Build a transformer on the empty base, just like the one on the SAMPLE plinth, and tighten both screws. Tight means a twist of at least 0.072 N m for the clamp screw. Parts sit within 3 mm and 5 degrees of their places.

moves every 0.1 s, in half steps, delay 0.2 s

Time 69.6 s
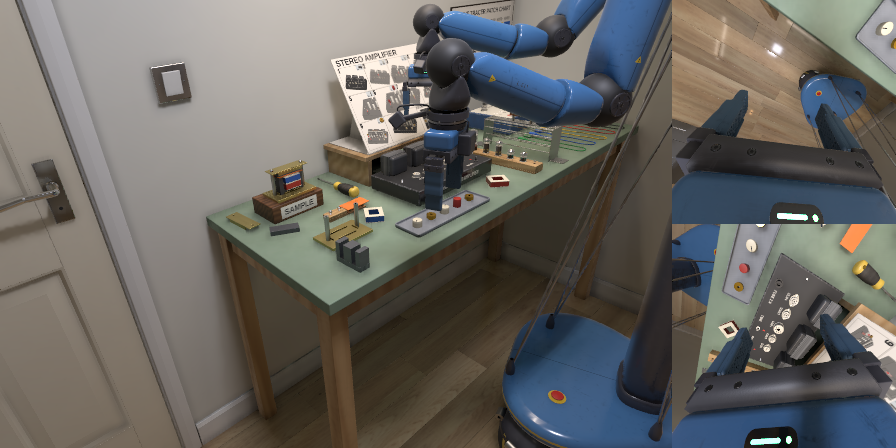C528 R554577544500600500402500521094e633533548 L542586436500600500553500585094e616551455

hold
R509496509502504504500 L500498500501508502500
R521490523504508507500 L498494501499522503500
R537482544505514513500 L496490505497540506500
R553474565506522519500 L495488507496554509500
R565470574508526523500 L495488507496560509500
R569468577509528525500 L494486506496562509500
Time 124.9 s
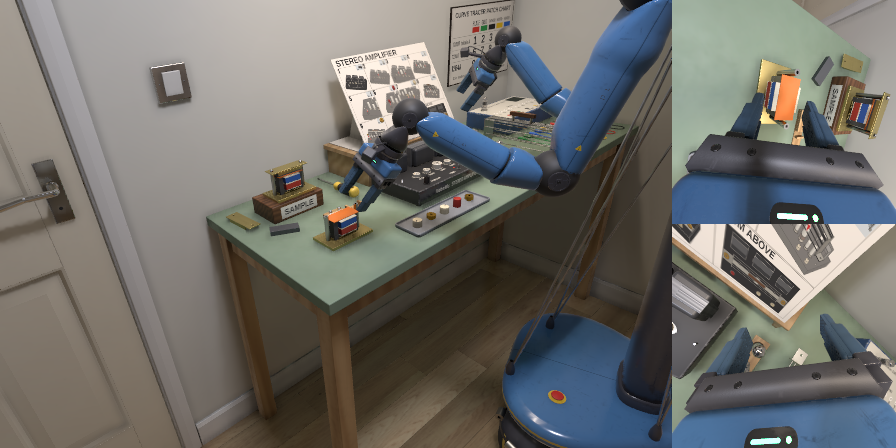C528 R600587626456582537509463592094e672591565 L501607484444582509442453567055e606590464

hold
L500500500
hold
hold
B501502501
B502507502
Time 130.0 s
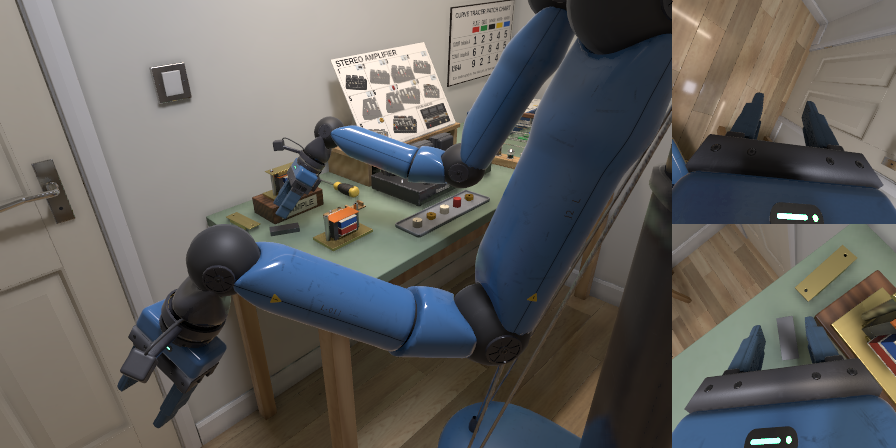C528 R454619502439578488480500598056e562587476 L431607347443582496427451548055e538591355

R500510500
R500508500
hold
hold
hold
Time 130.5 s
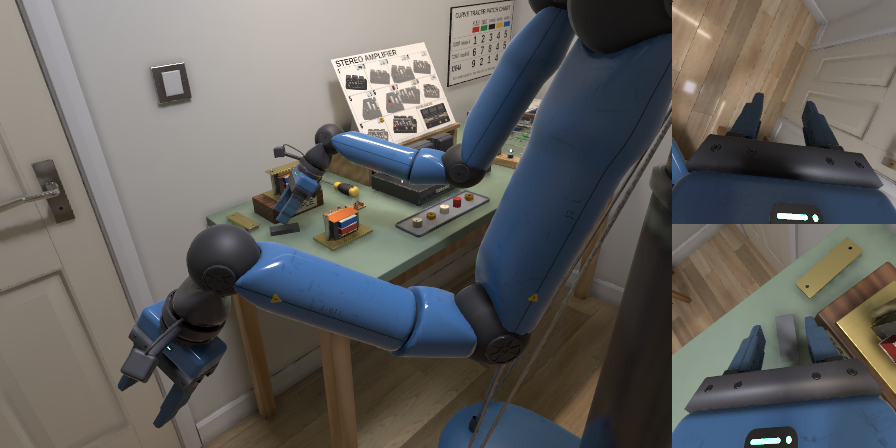C528 R454623502438578487480500598056e562587475 L431607347443582496427451548055e538591355

hold
R500510500
R500522500
R499532498
R500532500
R500526500
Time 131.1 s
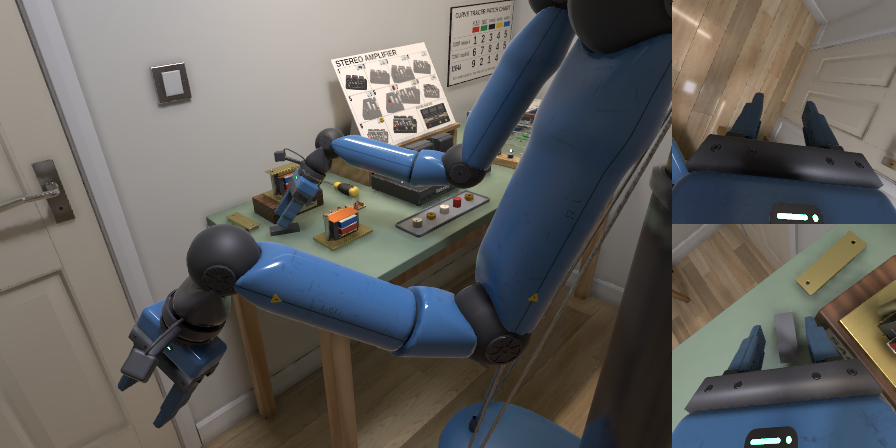C528 R454627502438578487480500598056e562587475 L431607347443582496427451548055e538591355

R500516500
R500506500
hold
hold
R500500500500498500460
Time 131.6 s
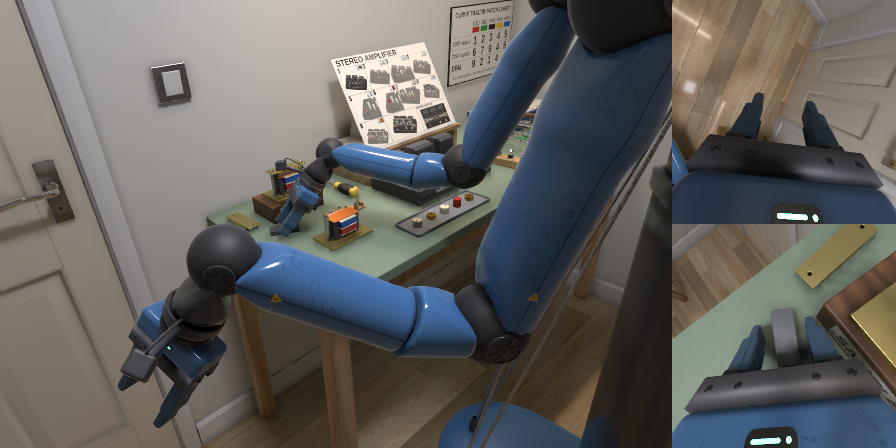C528 R454631502438578487480500598056e562587475 L431607347443582496427451548055e538591355

R500500500500498500460
R500500500500500500460
R502500499500500500460
R502498499500500500466
hold
hold
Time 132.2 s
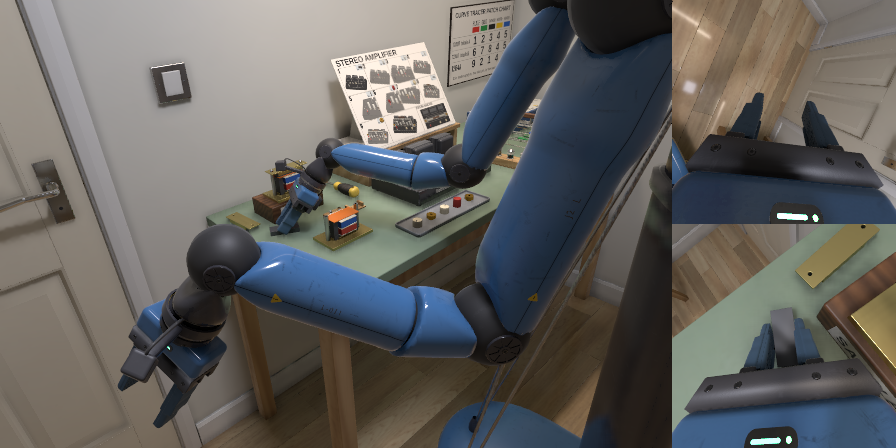C528 R454631502438578487479500598030e562587475 L431607347443582496427451548055e538591355

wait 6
R500496500
hold
hold
hold
R500488500
R502476499
R509456495502492499500
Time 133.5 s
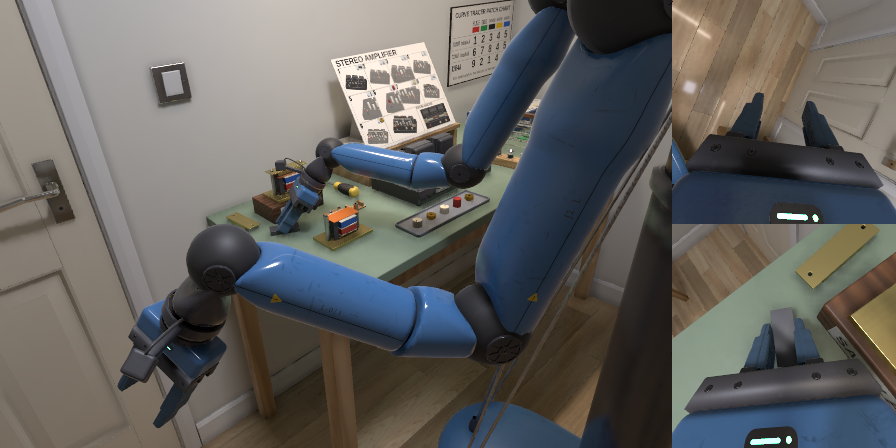C528 R454631501439578487479500598029e562587475 L431607347443582496427451548055e538591355

R520440491502482499500
R542434484502472499500
R564438475500464500500
R578448472500466500500
R586460470500470500500
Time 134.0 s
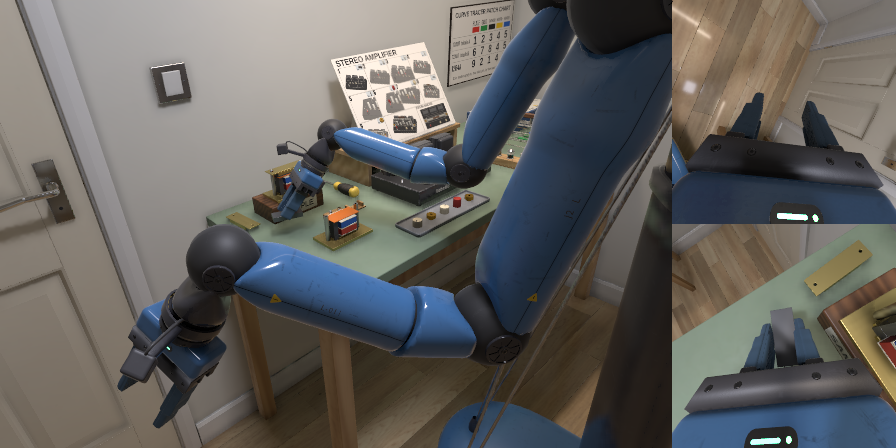C528 R460617499442578478464499593029e565588476 L431607347443582496427451548055e538591355

R588466469498474501500
R586470470497478499500
R578476472497482499500
R565484476497484499500
R544496485499488498500
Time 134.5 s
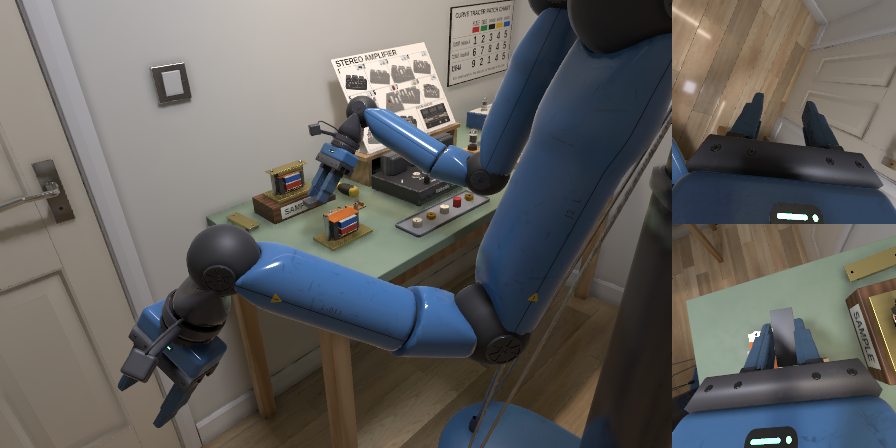C528 R481608492448578465444499583029e575591473 L431607347443582496427451548055e538591355

R527506490
R512510493498498501500
R504508498
R501508502
R500508500
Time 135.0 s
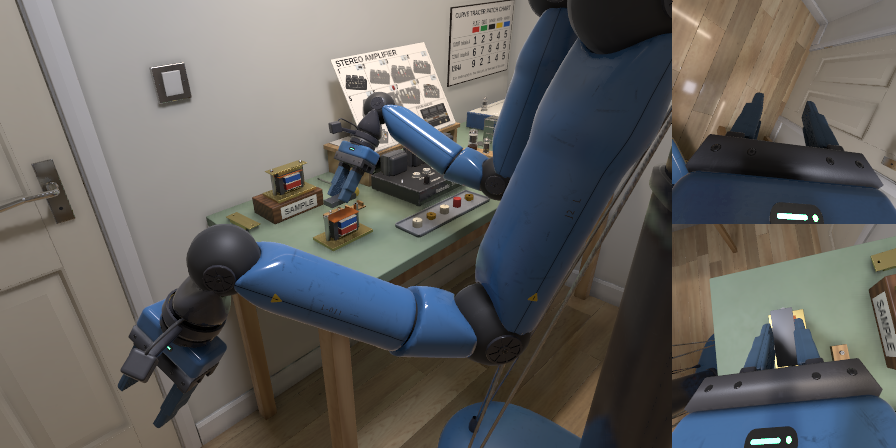C528 R492608488451578460437500578029e581593469 L431607347443582496427451548055e538591355

R502508499
R502506499
hold
R500502500
hold
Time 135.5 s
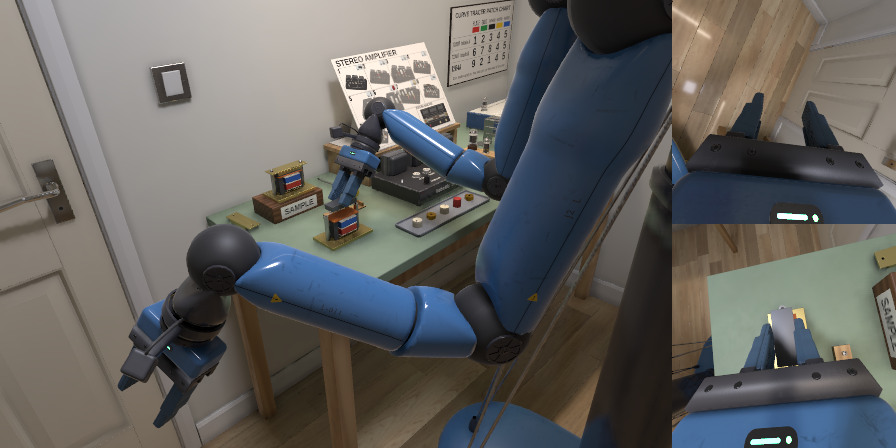C528 R492610488451578460437500578029e582593469 L431607347443582496427451548055e538591355

hold
hold
R502502499
R503506501500498500500
R501510502
R500514500
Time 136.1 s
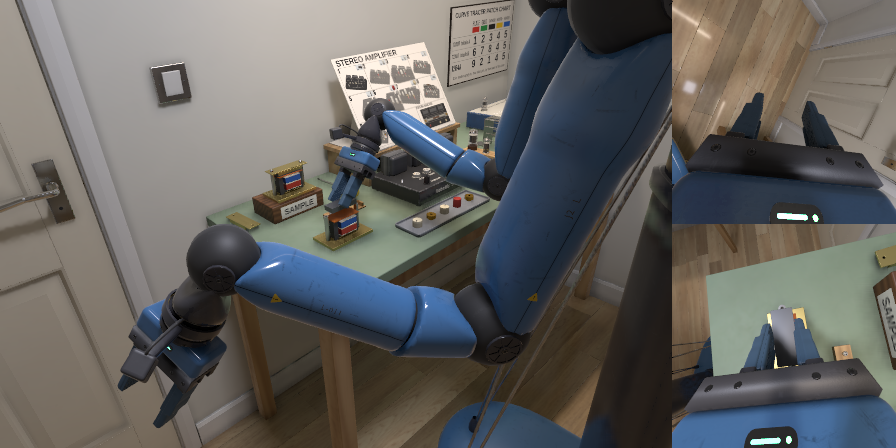C528 R492611488451578460437500578029e582593469 L431607347443582496427451548055e538591355

R500516500
R500514500
R502510499
R502506499
hold
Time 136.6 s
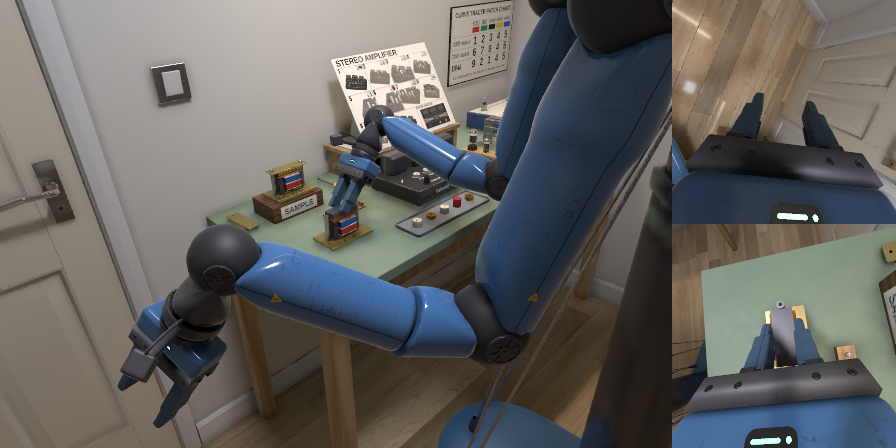C528 R492615488452578460436500577029e583593468 L431607347443582496427451548055e538591355

hold
R500500500500500500515
hold
hold
hold
hold
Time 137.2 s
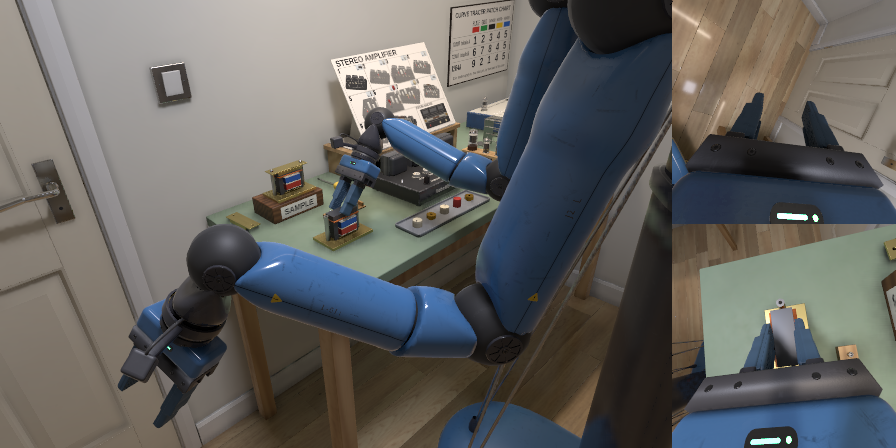C528 R492616488452578460436500577043e583593468 L431607347443582496427451548055e538591355

hold
R500486500
R496470502503500501500
R481460508515492508500
R463460515530482513503
R445470525544476517500
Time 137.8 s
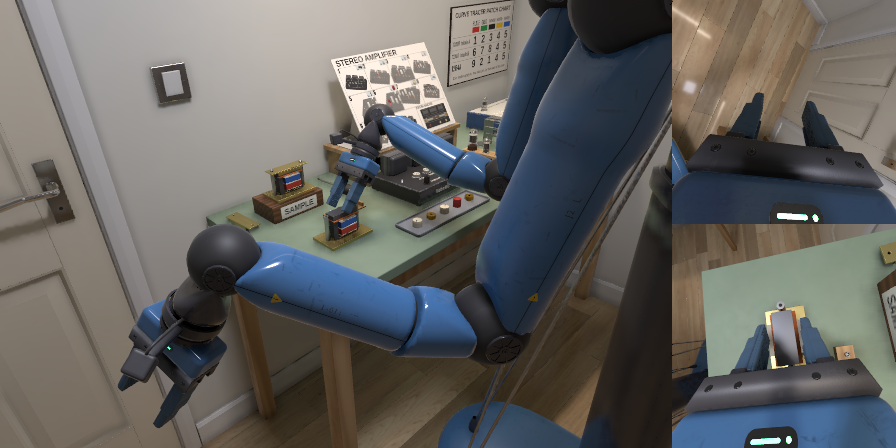C528 R491611489451578461436497576044e581593469 L431607347443582496427451548055e538591355

R436482528550474521500
R433486527553472519500
R434488529554470516505
R434490529554470512500
R434496529557470508500
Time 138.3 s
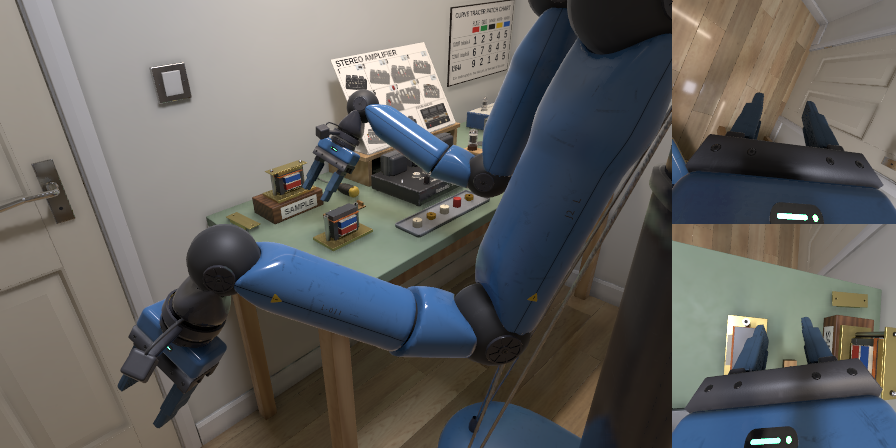C528 R477605494445581481424461552047e573591471 L431607347443582496427451548055e538591355

R432500530556468504500
R432504530556468499500
R434510529554468496500
R435518531553468489500
R435522531553468485500
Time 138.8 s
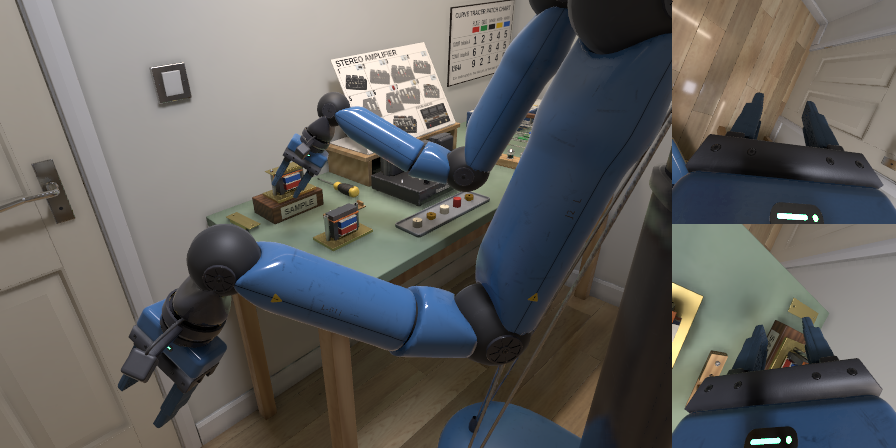C528 R456605503442581510419442494049e559586473 L431607347443582496427451548055e538591355

R436526528553468480500
R436530528551468477500
R438530529548470474500
R444530526543472474500
R452530521535476477500
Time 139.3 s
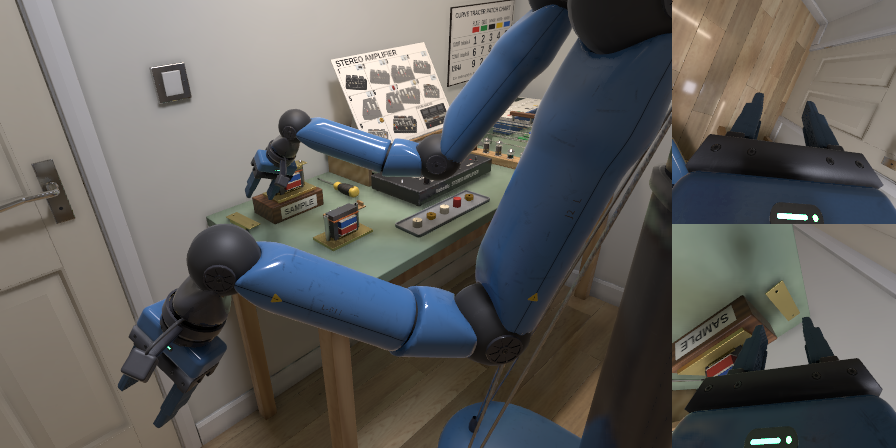C528 R439611511448580531420468450049e545579473 L431607347443582496427451548055e538591355

R467530515525484484500
R482528510515492490500
R495526503
R500518500500498500500
R503514501
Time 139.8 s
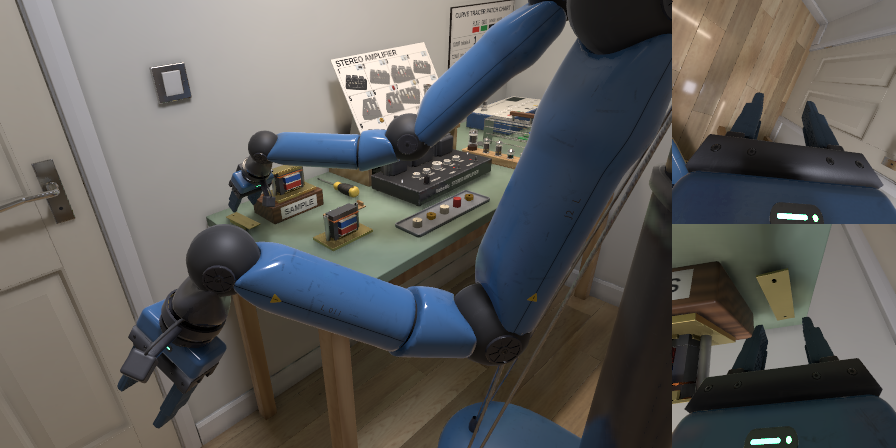C528 R427619516456578545428500430049e531567473 L431607347443582496427451548055e538591355

R503508501
R500504500
R500502500
hold
hold
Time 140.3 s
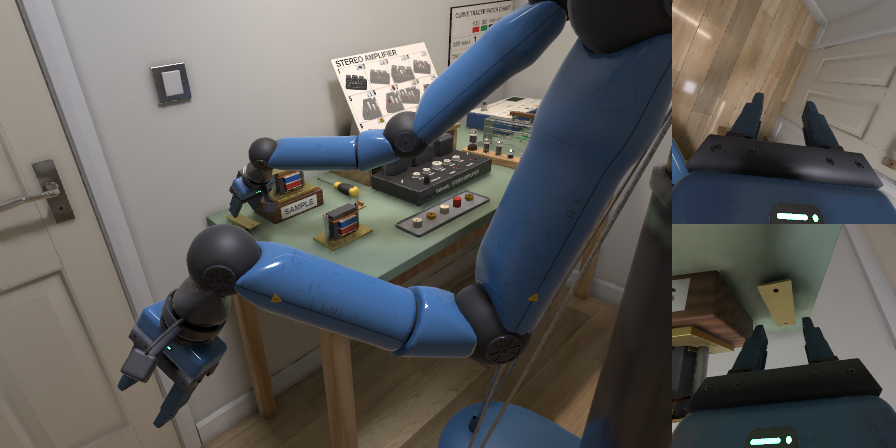C528 R427623516456578545429500430049e531567473 L431607347443582496427451548055e538591355

hold
hold
R502502499
hold
R500500500
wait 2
R502510499
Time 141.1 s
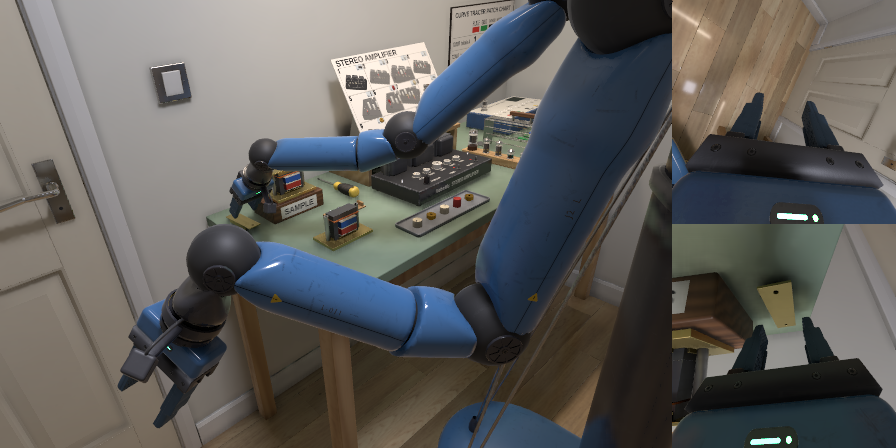C528 R427623516456578545429500430049e531567473 L431607347443582496427451548055e538591355

R502522499
R502528499500502500500
R500530500
R500526500
R500516500
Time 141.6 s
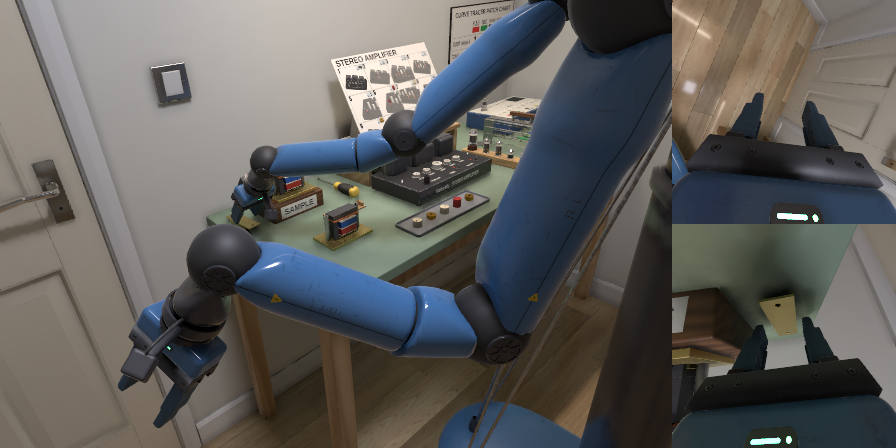C528 R428628516456578545428500430049e530566473 L431607347443582496427451548055e538591355

hold
hold
R502500499500500500460
R502500499500500500460
R500500500500500500460
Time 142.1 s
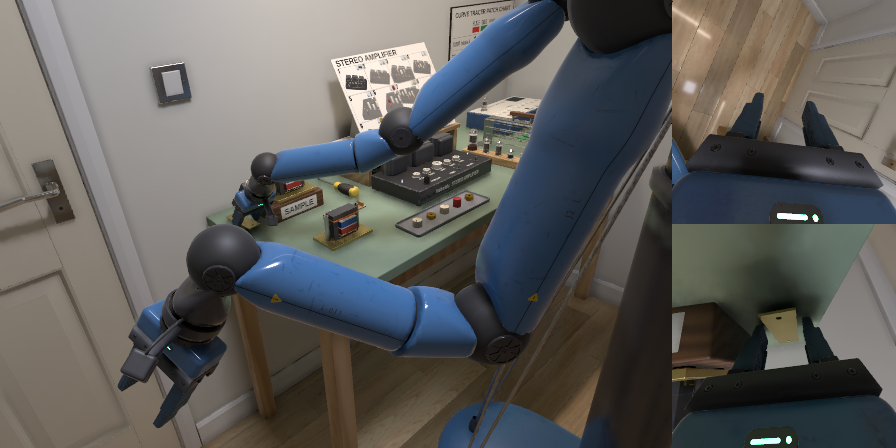C528 R428631516456578545428500430049e529565474 L431607347443582496427451548055e538591355

hold
R500498500500500500460
hold
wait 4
R500488500
R500474500
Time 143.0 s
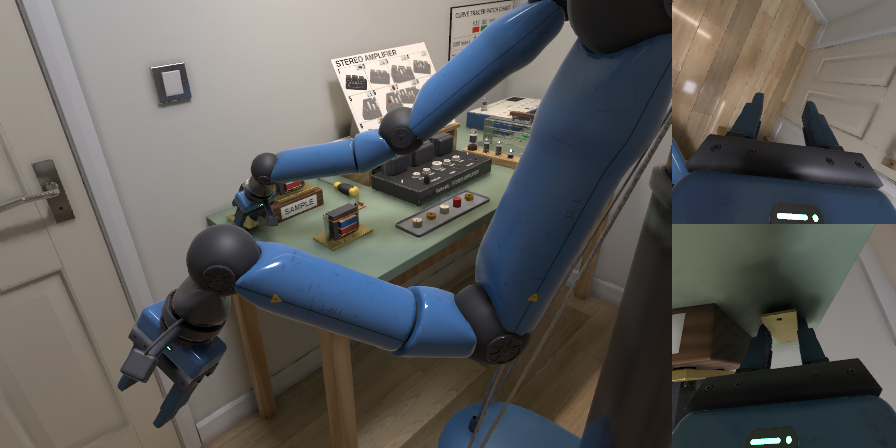C528 R428631516456578545428500430037e529565474 L431607347443582496427451548055e538591355

R502460499
R504448500502498499500
R513440495502492499500
R528442489499482498500
R551456481498468496500
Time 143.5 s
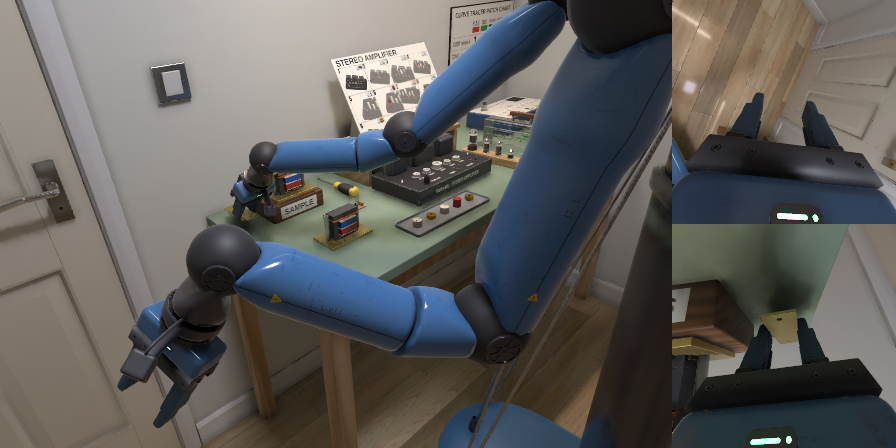C528 R428623515456578545429500430037e531567473 L431607347443582496427451548055e538591355

R574472476499456494500
R583484473502450495500
R584488470501446497500
R583488469502446499500
R583488469502446499500
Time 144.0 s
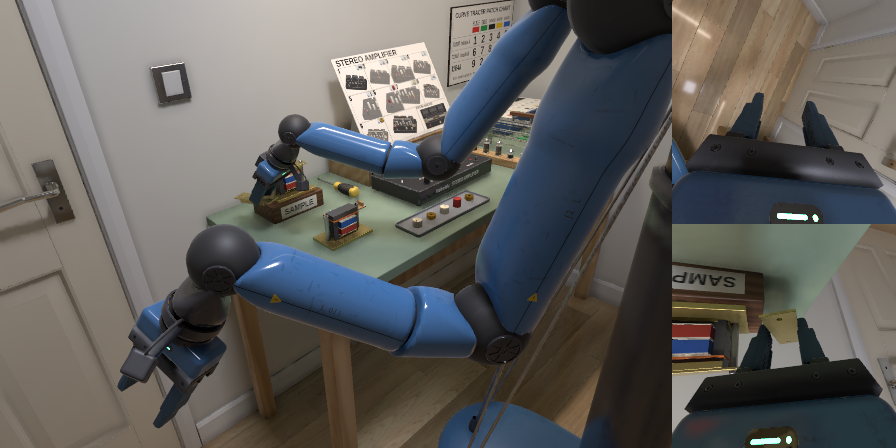C528 R443612510447580528456502410037e550582472 L431607347443582496427451548055e538591355

R584490470501446497500
R586490470501446497500
R586490470499448498500
R586490470496448497500
R586490470495446498500
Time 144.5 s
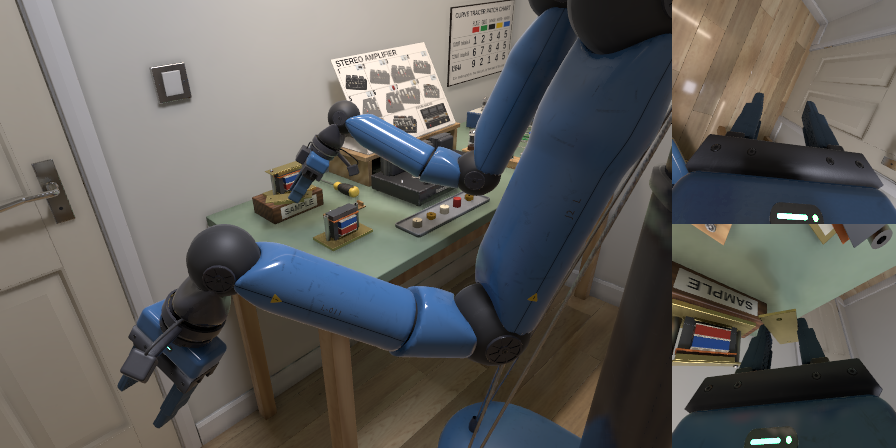C528 R469609500441581497511504401037e573591471 L431607347443582496427451548055e538591355

R581490470494448501500
R573490474495454503500
R561494478495462503500
R544504485495474503500
R525512491496484502500
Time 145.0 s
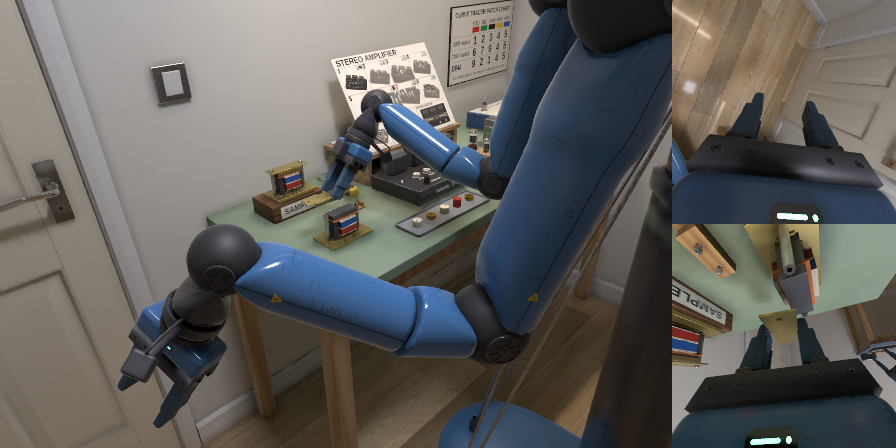C528 R490606493448580469552501415037e580593470 L431607347443582496427451548055e538591355

R510512497
R504512500
R500510500
R500508500
R500506500
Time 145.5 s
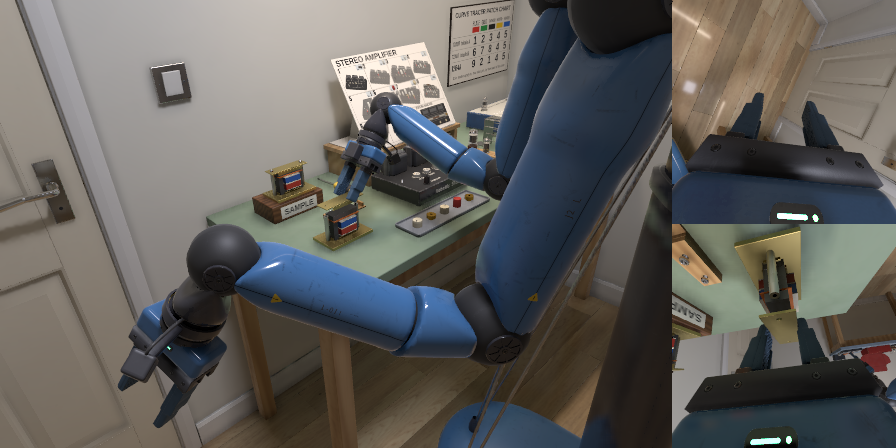C528 R496609491452578460563500423037e583593469 L431607347443582496427451548055e538591355

R500506500
R500504500
R502504499
hold
hold
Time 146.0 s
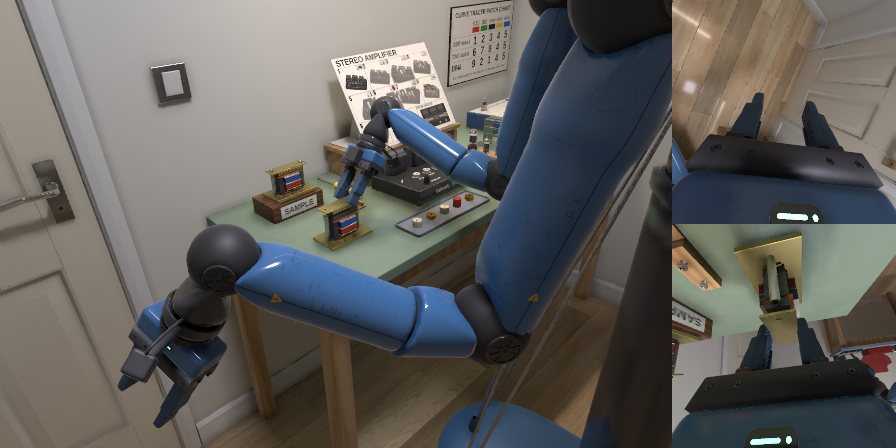C528 R496610491452578461563500422037e584593469 L431607347443582496427451548055e538591355

hold
R501500502
R499502503
R499502503
R501504502
R501504502
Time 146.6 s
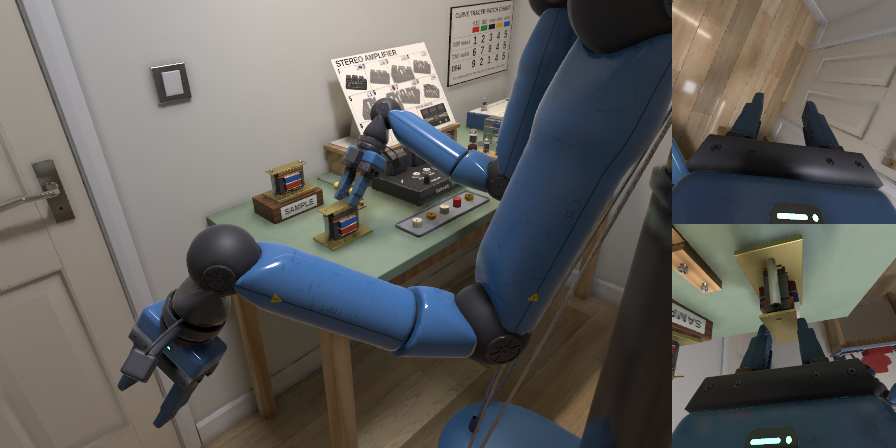C528 R496611491452578461563500422037e584593468 L431607347443582496427451548055e538591355

R501502502
R503500501
R503500501
R500500500
R497500499
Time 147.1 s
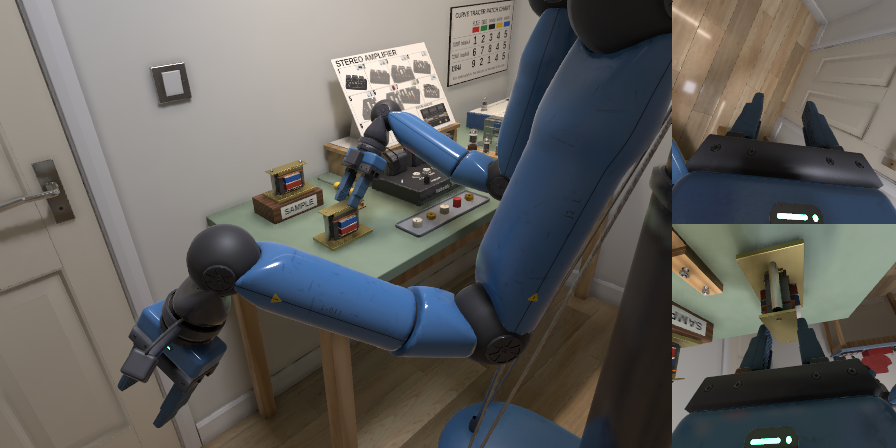C528 R496612491452578461563500422037e584593468 L431607347443582496427451548055e538591355

hold
R502500499
hold
hold
R501500502
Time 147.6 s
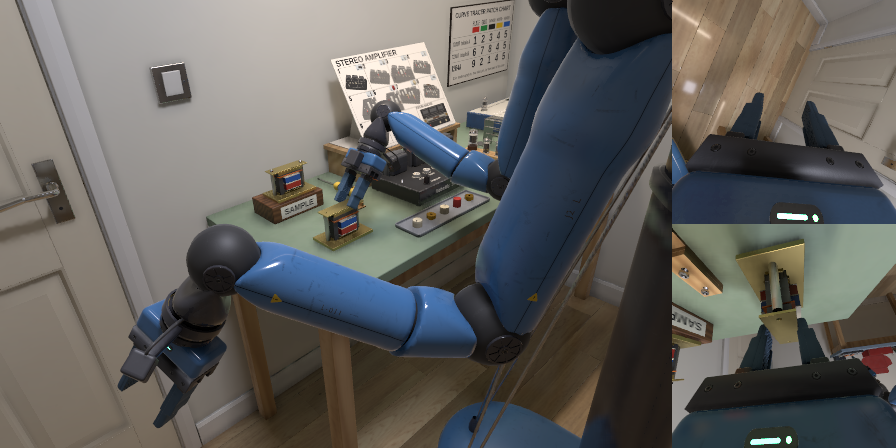C528 R496613491452578461563500422037e584593468 L431607347443582496427451548055e538591355

hold
R500500500
R500502500
R500506500
R500506500
R500504500
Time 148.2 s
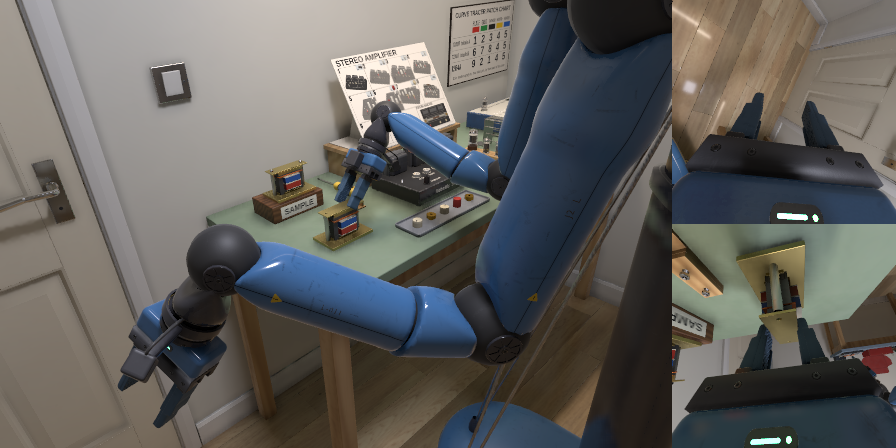C528 R496613492452578461563500422037e584593468 L431607347443582496427451548055e538591355

hold
R502500499
hold
R500500500
hold
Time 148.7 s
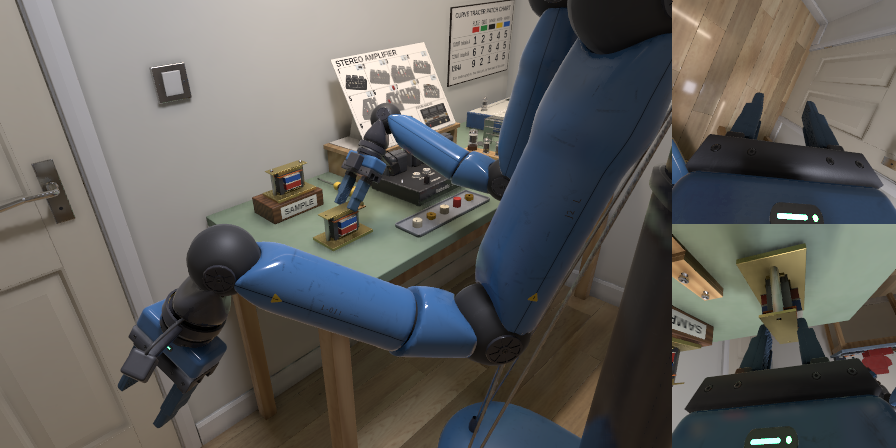C528 R496614492452578461563500422037e585593468 L431607347443582496427451548055e538591355

hold
hold
R500500500500500500514
hold
hold
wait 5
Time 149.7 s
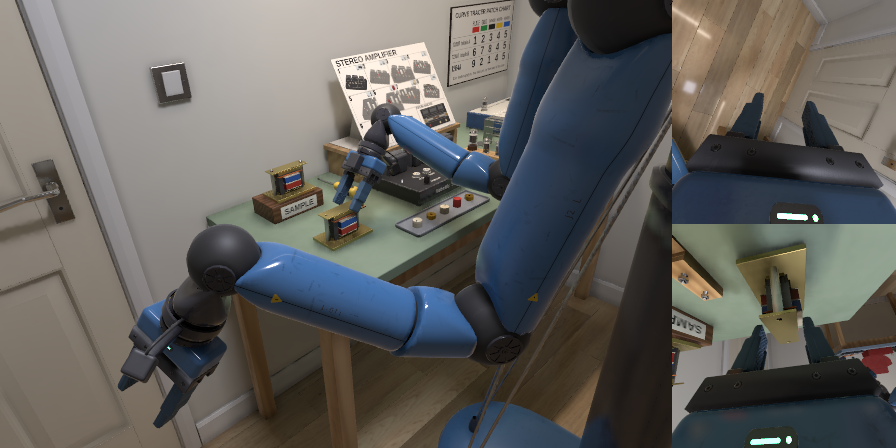C528 R496615491451578460563500422051e585593468 L431607347443582496427451548055e538591355

R500486500
R501474502503502501500
R504462512518506504500
R508454523534510509500
R512458530544512510500
R515468533550514509500
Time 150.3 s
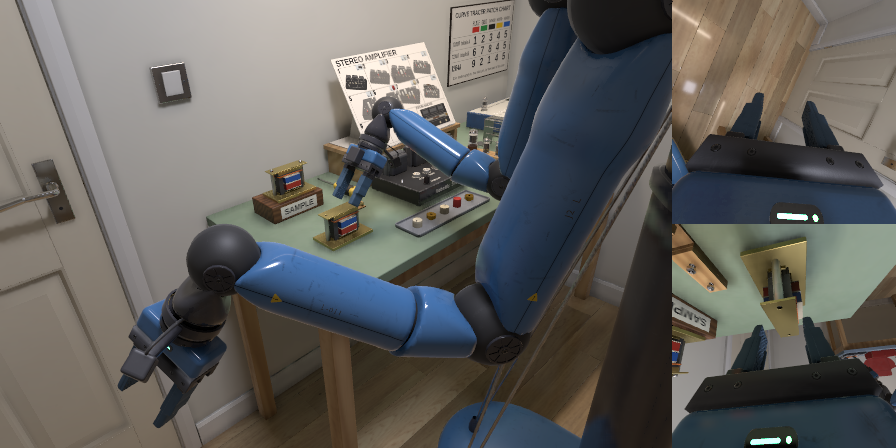C528 R496609493450580466561506421051e585593468 L431607347443582496427451548055e538591355

R516472534548514504500
R515476533541512496500
R513480527535510493500
R510482522527508492500
R509488516519504492500
